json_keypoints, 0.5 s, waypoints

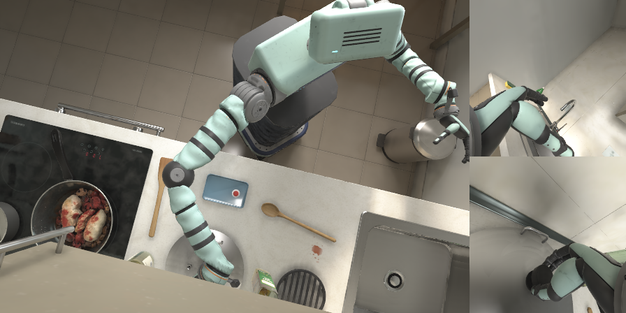R 474 -657 57, 0 1 -100, 17 -99 -1, 32, tips 13 14 105, 18 59 105, 3 59 105. L 510 210 216, 43 -89 16, -89 -44 -7, 81, tips 13 10 103, 18 -89 104, 3 -89 105. Base. Camera 263 -399 1046, -8 5 -100, 51 86 0
{"right": {"points": [473.7, -658.1, 176.8, 469.6, -631.6, 57.0, 478.3, -682.9, 56.6], "thumb": [12.7, 14.2, 104.6], "index": [18.2, 58.8, 105.4], "middle": [3.4, 59.0, 104.9]}, "left": {"points": [458.9, 316.4, 195.9, 465.5, 187.4, 212.1, 555.3, 232.2, 219.2], "thumb": [12.7, 10.3, 103.3], "index": [17.8, -89.0, 104.3], "middle": [3.4, -89.5, 105.3]}, "base": [0.0, 0.0, 0.000]}

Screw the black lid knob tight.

{"right": {"points": [472.8, -656.4, 174.7, 483.6, -641.6, 54.7, 460.6, -671.0, 54.8], "thumb": [14.9, 35.0, 100.3], "index": [17.2, 43.9, 101.3], "middle": [3.7, 51.6, 102.8]}, "left": {"points": [459.1, 316.2, 195.4, 465.6, 187.3, 211.6, 555.4, 232.0, 218.8]}, "base": [0.1, -0.1, 0.001]}
